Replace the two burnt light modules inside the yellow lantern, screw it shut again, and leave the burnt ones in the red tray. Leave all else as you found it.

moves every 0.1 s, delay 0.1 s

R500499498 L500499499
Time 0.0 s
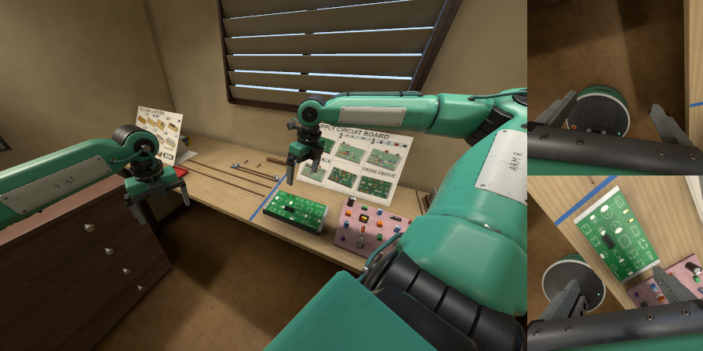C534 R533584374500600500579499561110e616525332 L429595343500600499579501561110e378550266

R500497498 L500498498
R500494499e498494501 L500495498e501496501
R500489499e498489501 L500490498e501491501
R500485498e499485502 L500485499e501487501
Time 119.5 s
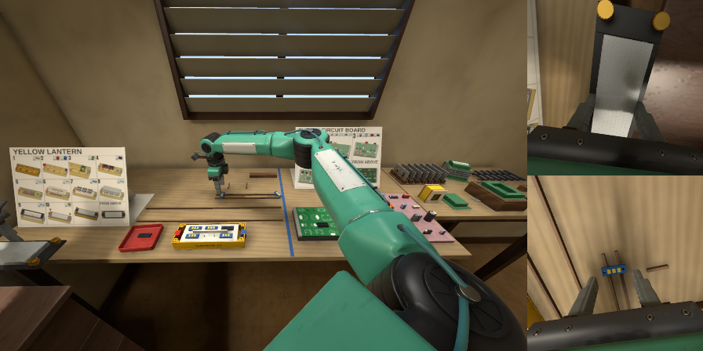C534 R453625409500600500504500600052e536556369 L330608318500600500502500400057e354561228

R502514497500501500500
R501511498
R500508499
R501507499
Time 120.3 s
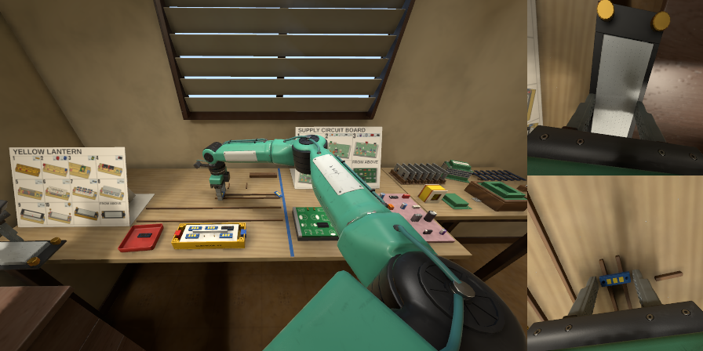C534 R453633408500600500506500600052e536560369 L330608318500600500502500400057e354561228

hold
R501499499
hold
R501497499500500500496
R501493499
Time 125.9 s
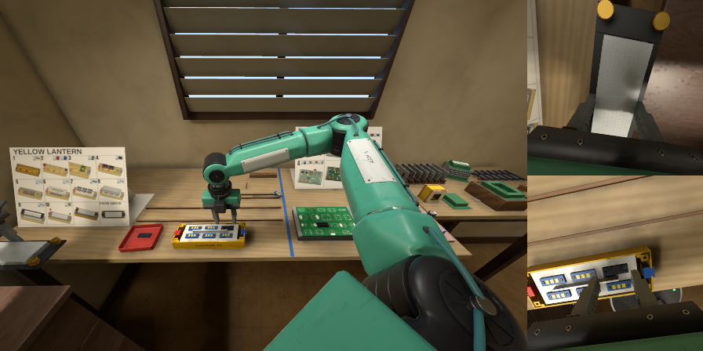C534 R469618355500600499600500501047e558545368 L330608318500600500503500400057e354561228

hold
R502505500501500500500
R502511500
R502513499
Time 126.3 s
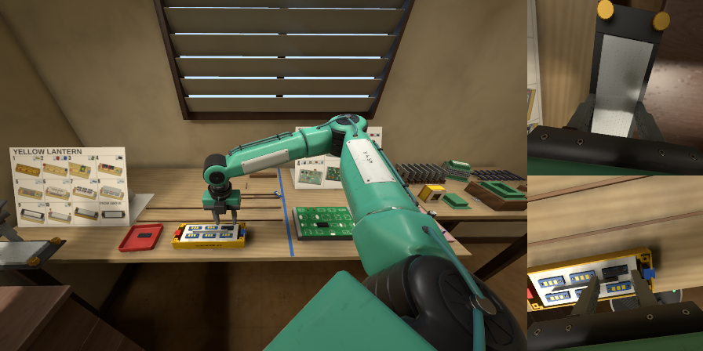C534 R469620355500600500600500501047e558545368 L330608318500600500502500400057e354561228

R501511499
R501510499
R500509499
R500505499
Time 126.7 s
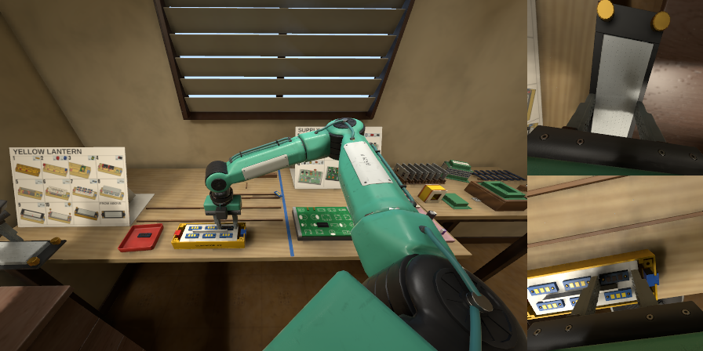C534 R469625355500600500600500501047e558548369 L330608318500600500502500400057e354561228

hold
hold
R501499499500500500493
hold
hold
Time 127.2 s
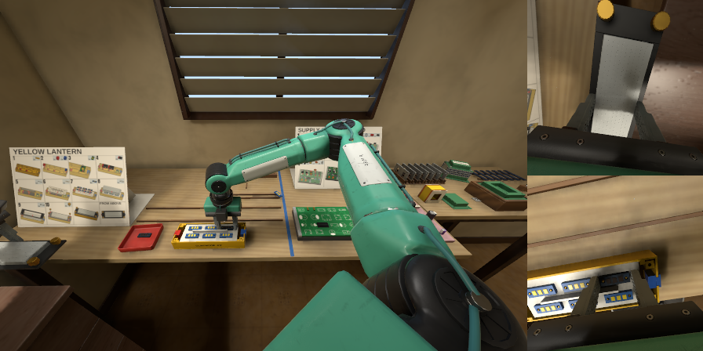C534 R469626355500600500600500501045e557548369 L330608318500600500502500400057e354561228

hold
R501497500
R501493500500500501496
R501487499
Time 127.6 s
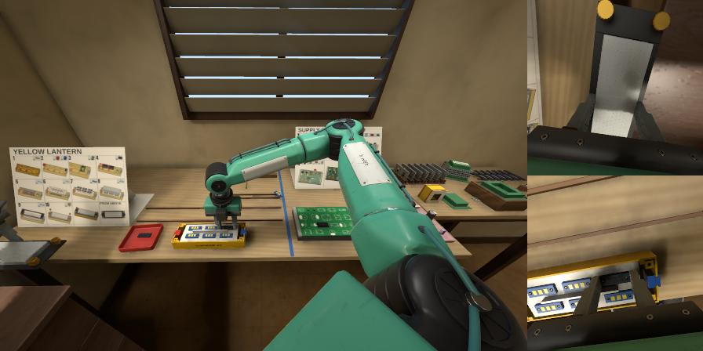C534 R469625355500600500600500501043e558548369 L330608318500600500503500400057e354561228

R501481499
R501480500e499488498
R500484499e499491499
R500489499
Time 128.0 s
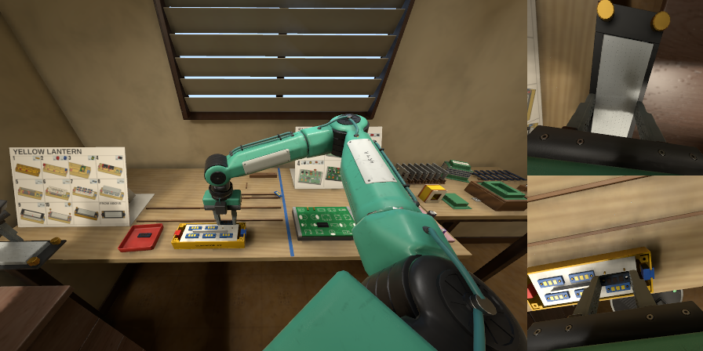C534 R469618355499600500600501501043e559545368 L330608318500600500502500400057e354561228

hold
hold
hold
R494498499
R485497498
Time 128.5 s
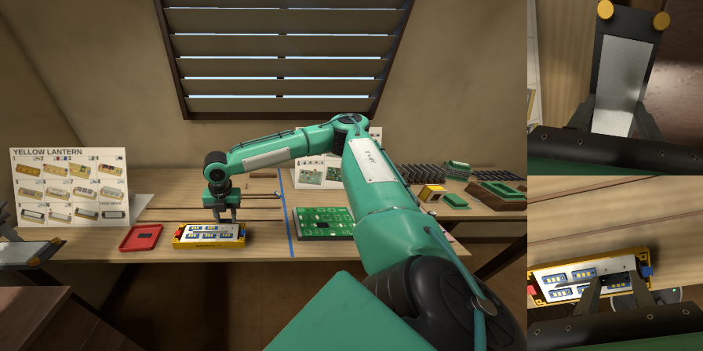C534 R469617355499600500600501501043e559544368 L330608318500600500502500400057e354561228

R471497496
R458496495
R448496494e446497498
R444496494e441497494
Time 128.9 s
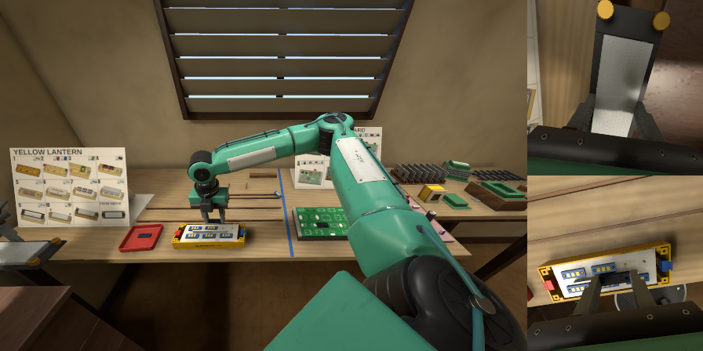C534 R457616354500600500600500501043e546544369 L330608318500600500502500400057e354561228

R442497494e441501491
R442499494e441505488
R442501494
R443503494
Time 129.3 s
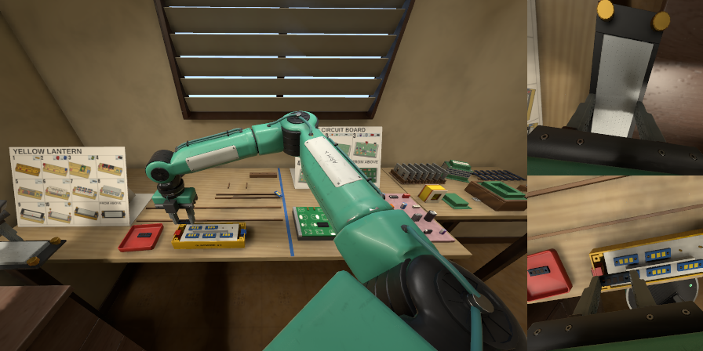C534 R432615352500600500600500501043e522543365 L330608318500600500502500400057e354561228

R444508494
R446513494e445517475
R451517495e449517473
R458519496
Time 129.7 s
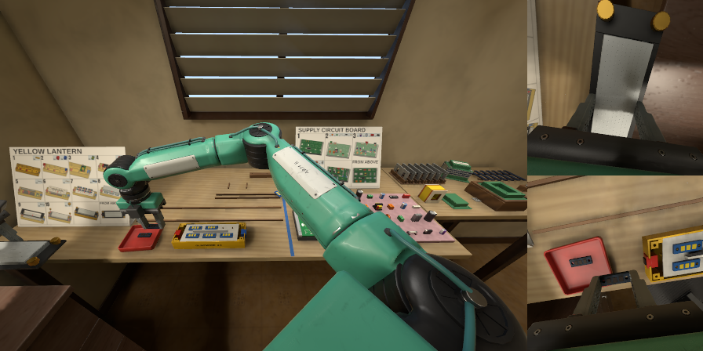C534 R407619350500600499600500501043e498548356 L330608318500600500502500400057e354561228

R471516497
R484510499
R494504500
hold
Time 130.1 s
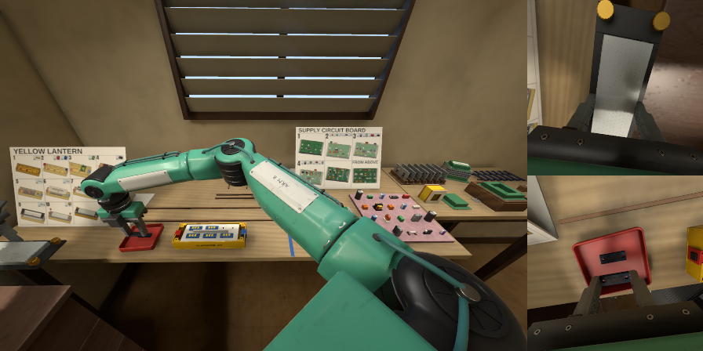C534 R393626348500600500600500501043e485555348 L330608318500600500503500400057e354561228

hold
hold
R504504501
R505509501
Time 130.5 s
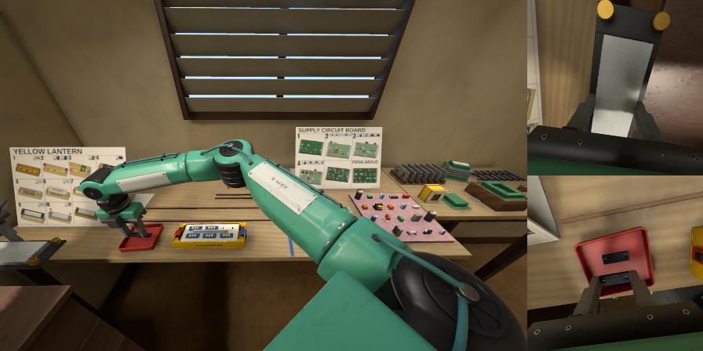C534 R392626348500600500600500501043e485555347 L330608318500600500502500400057e354561228

R505512501
R504512501
R503511500
R502509500500500500510
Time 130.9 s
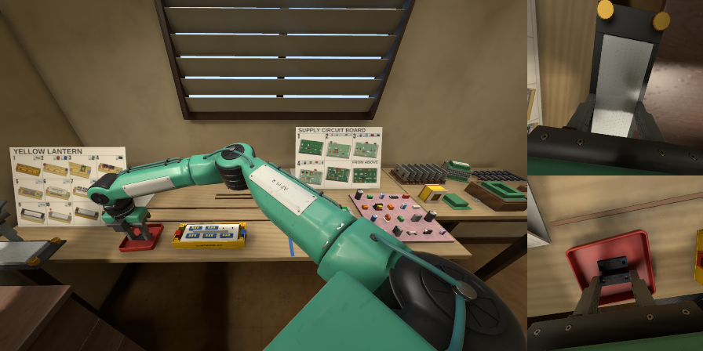C534 R394632349500600500600500501043e485558348 L330608318500600500502500400057e354561228

R501504499500500500506
hold
R501499500
hold
hold
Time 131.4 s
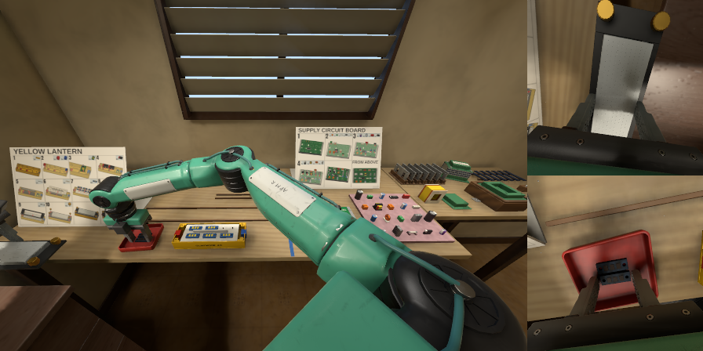C534 R394634349500600500600500501049e485560348 L330608318500600500502500400057e354561228

hold
R502490499
R504480501500501500500e500489500
R513470507500503500500e510483507
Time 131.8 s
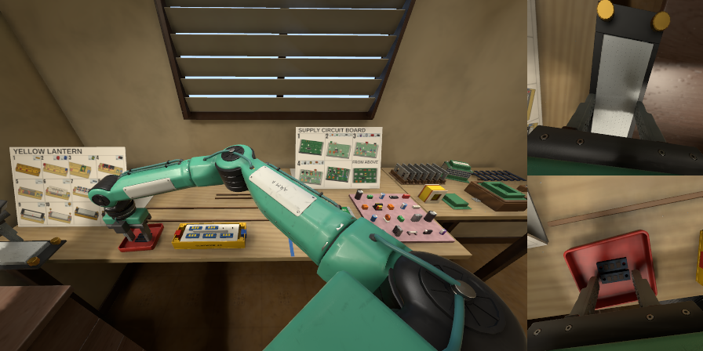C534 R394631349500600500600500501049e485559348 L330608318500600500502500400057e354561228

R525465514500506500500e522480515
R540469523500510500500e535479522
R551478529500514500503
R558485532500515500500
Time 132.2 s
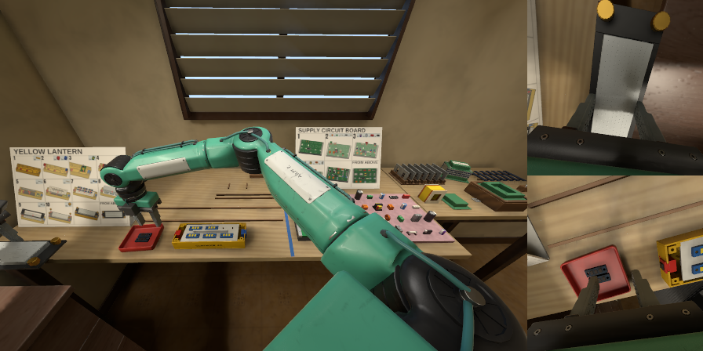C534 R406619356500600500599500489049e496549355 L330608318500600500502500400057e354561228

R559489531499514500500e554493523
R560494530499514499500e554493518
R561497530500514499500e553497515
R561499530500513500500e555499512
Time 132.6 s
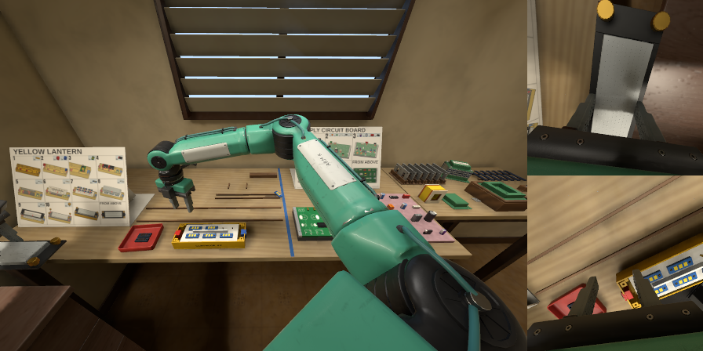C534 R431615369500600500595500468052e520544365 L330608318500600500502500400057e354561228

R561499529500513500500e555499508
R561499529500514499500e552502505
R561500529500514499500e551504502
R560500529500513500500e550504499
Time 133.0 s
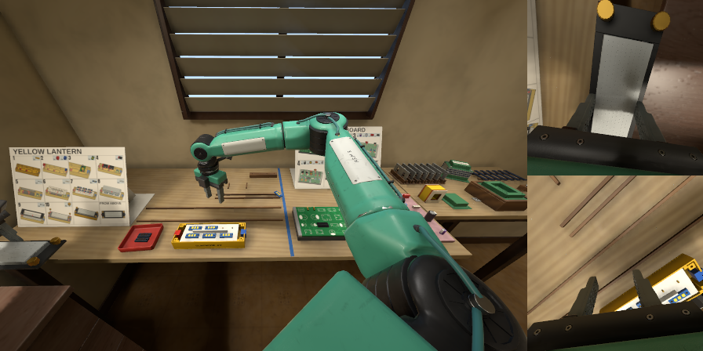C534 R457615382500600500586500449052e545544369 L330608318500600500502500400057e354561228

R560501528500513500500e549504496
R561502527500513500500e546506494
R561505527500513499500e544509492
R560506526500512499500e541509490
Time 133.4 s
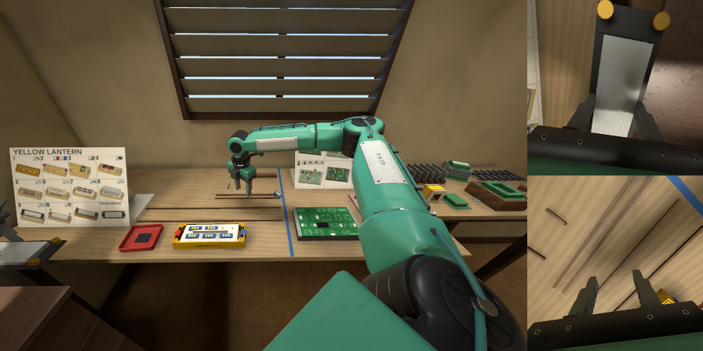C534 R484616394499600500574501433052e569546367 L330608318500600500502500400057e354561228

R559507526500511500500e540509488
R557508524500511500500e535509488
R552509521500510499500e528508489
R539507515500507499500e519506492
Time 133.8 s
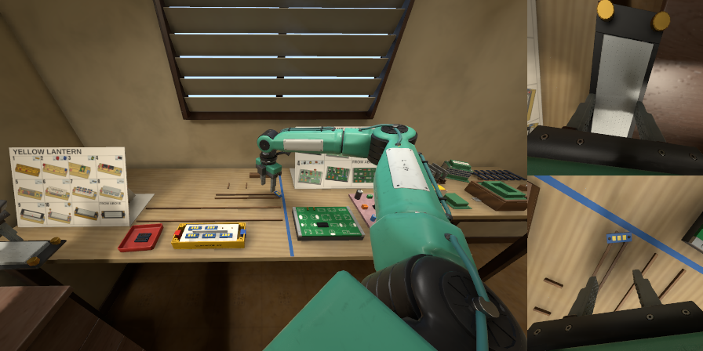C534 R509620405499600500562500422052e587549361 L330608318500600500502500400057e353561228

R524504509500504500500
R511501504500502500500
hold
hold
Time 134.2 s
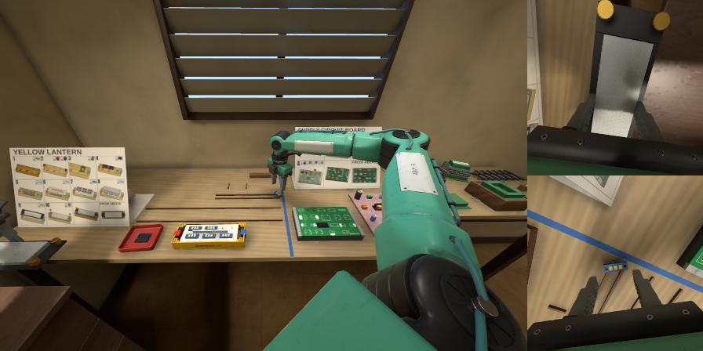C534 R518622409499600499557500418052e594552358 L330608318500600500503500400057e353561228

hold
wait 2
R499498498
hold
hold
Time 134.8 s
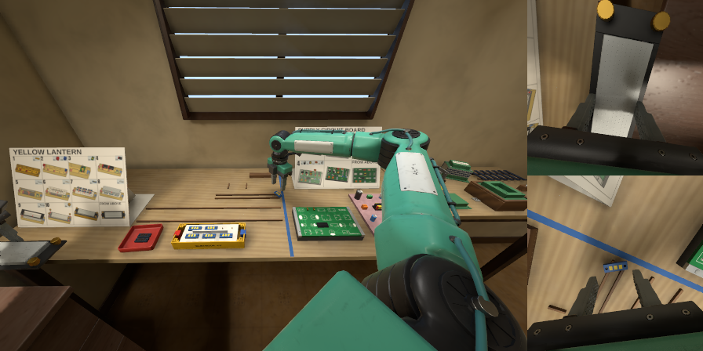C534 R518622409500600499557500418052e594552358 L330608318500600500502500400057e353561228

hold
R500505498501501500500
R501512498
R502516499500501500500
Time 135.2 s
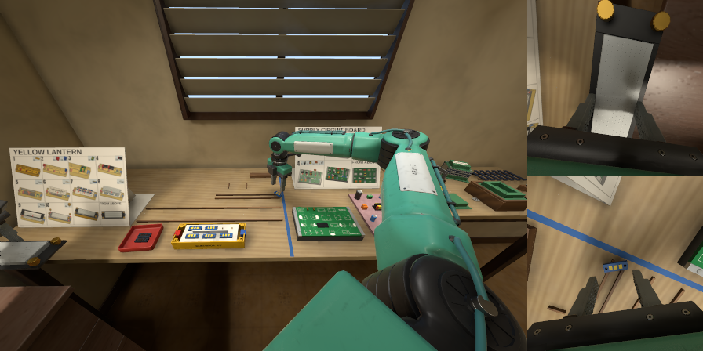C534 R517624409500600500557500418052e594552358 L330608318500600500502500400057e353561228

R501517499500502500500
R501514499
R501511499
R500508499
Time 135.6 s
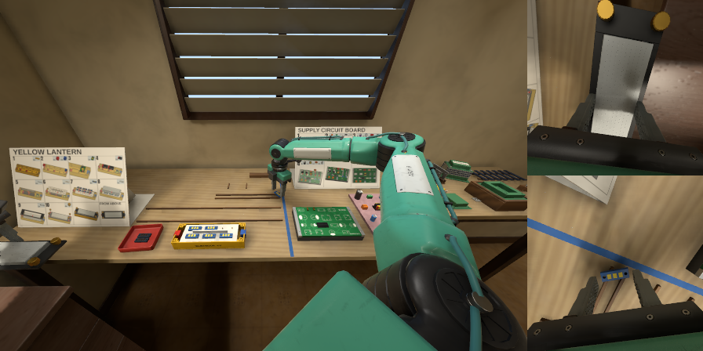C534 R518631409500600500555500417052e593554359 L330608318500600500503500400057e354561228

R500507498
hold
R500500499
hold
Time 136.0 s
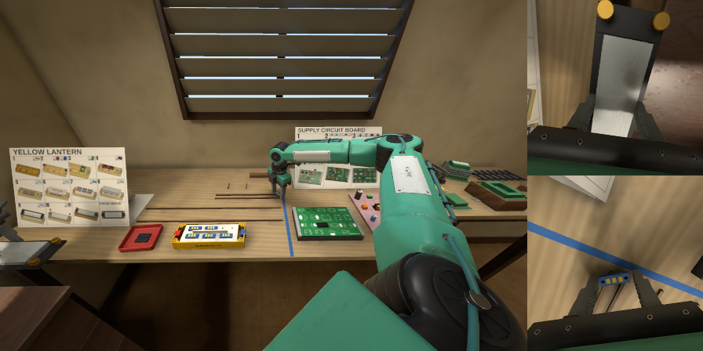C534 R518633409500600500555500417052e593555359 L330608318500600500502500400057e353561228

R500499499500500500488
hold
hold
hold
R500497499501500500496
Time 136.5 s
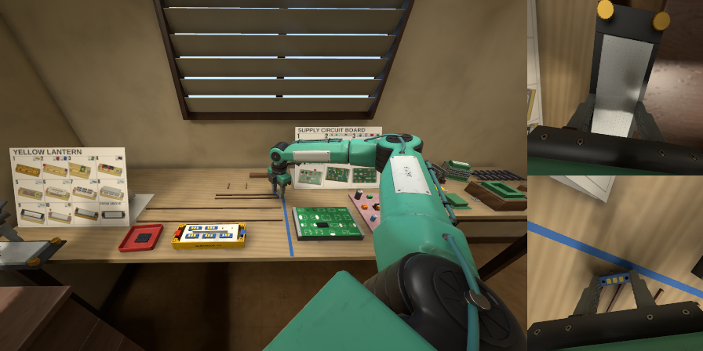C534 R518633409500600500555500417043e593555359 L330608318500600500503500400057e353561228

R500493499
R500487499
R500481499e497492501
R501479499
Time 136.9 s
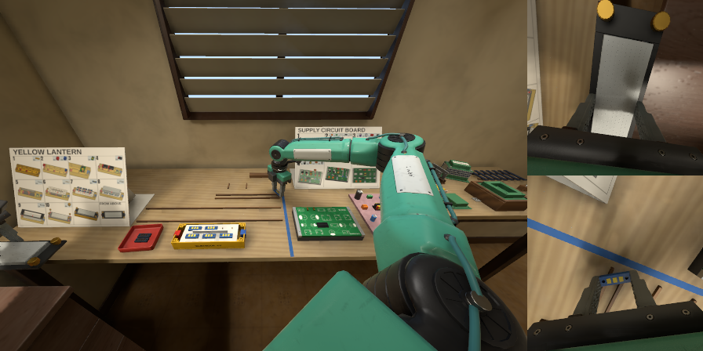C534 R518630409500600501555501417043e594555359 L330608318500600500502500400057e353561228

R500482499
R500489499
R500495499
hold
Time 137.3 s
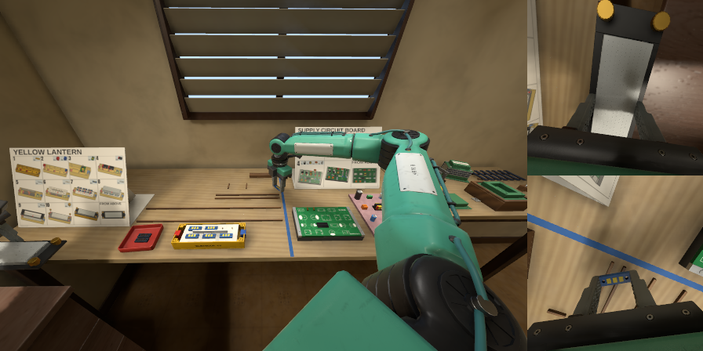C534 R518624409500600501555501417043e594552358 L330608318500600500502500400057e353561228

hold
R496495493500497500500
R489490486500493500500
R478484474500488500500
R468481464499482500500
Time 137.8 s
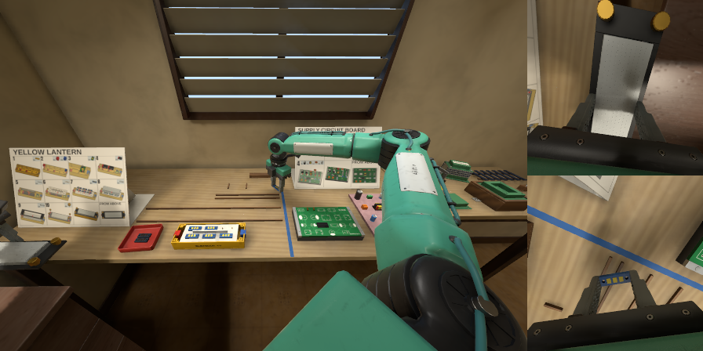C534 R515622406500600501559501420043e594552358 L330608318500600500502500400057e353561228

R461482456499478500500e480489508
R458487452499475500500e474488510
R457493450500474500500e470491511
R457497451500475500500e466493512
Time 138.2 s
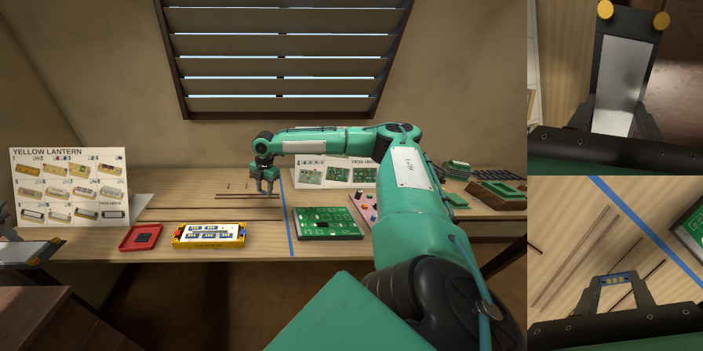C534 R499615389500600500582500442043e587547361 L330608318500600500502500400057e354561228

R458500452499476500500e463495512
R460501454499477500500e460496511
R464502459500479501500e463498509
R470503465500481501500e466499507
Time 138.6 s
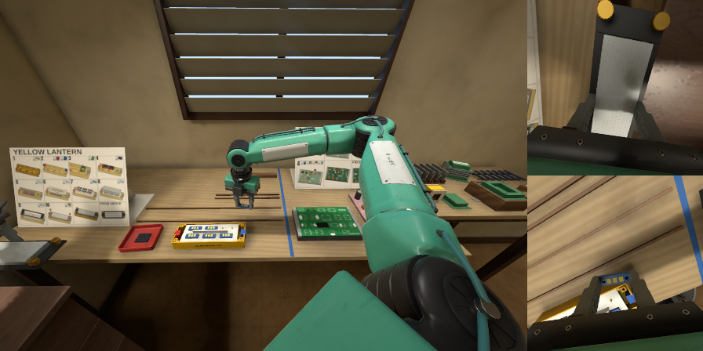C534 R481615368500600500597500475043e572545366 L330608318500600500502500400057e354561228

R476506471499485500500e468499505
R481509477499489500500
R489511487500493501500
R497511495
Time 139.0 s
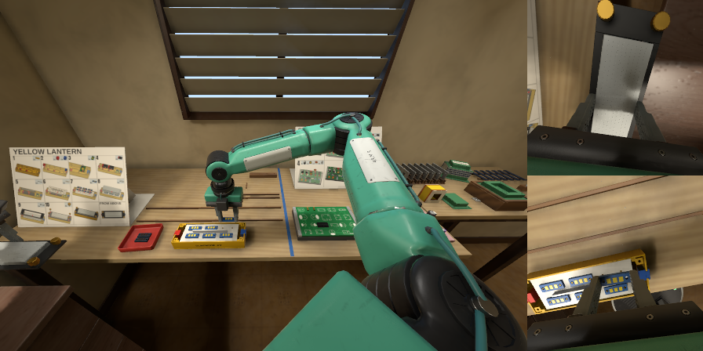C534 R470618356500600500600500499043e559544368 L330608318500600500502500400057e354561228

R501507498
hold
hold
R500499500
hold
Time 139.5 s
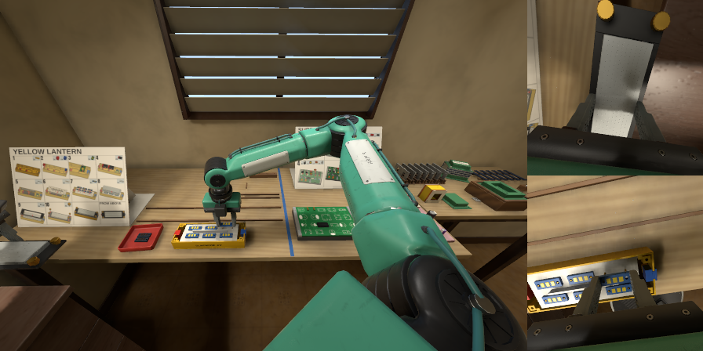C534 R469621355499600500600501501043e558546368 L330608318500600500502500400057e354561228

hold
R501503499500501500500
R502507500
R502508500
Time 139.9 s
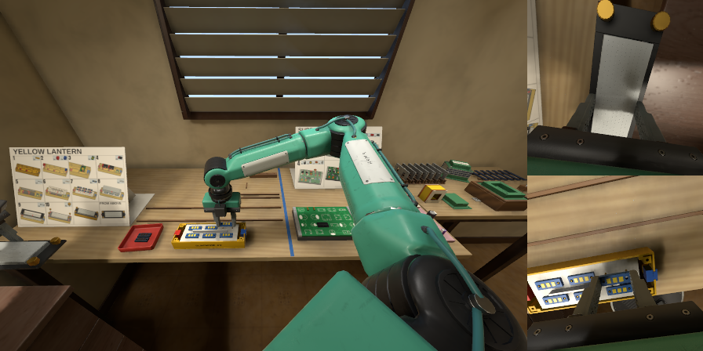C534 R469622355500600500600500501043e558546369 L330608318500600500503500400057e354561228

R501507499
R501505499
R500504499
R500502500
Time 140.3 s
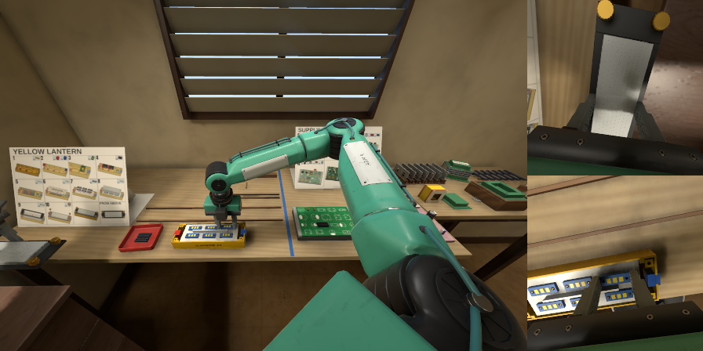C534 R469625355500600500600500500043e558548369 L330608318500600500502500400057e354561228

hold
R501499499
hold
hold
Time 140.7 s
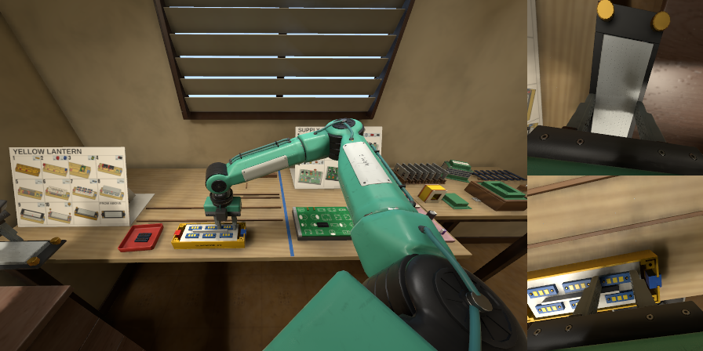C534 R469626355500600500600500500043e558548369 L330608318500600500502500400057e354561228

hold
R501500500
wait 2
R501499500500500500510
R501499500500500500504
R501498499
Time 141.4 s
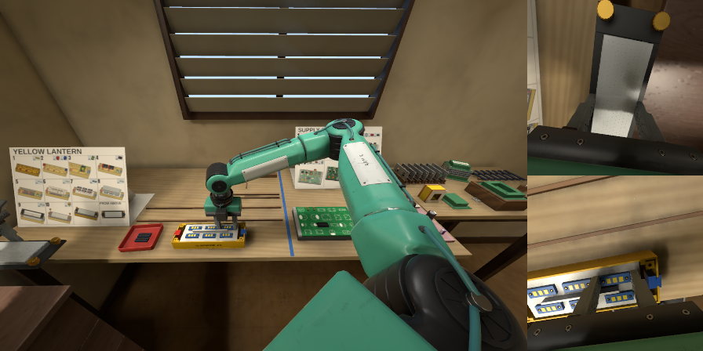C534 R469626355500600500600500500053e558548369 L330608318500600500502500400057e354561228

R501493499
R501486499
R500481499
R501480499e499489498
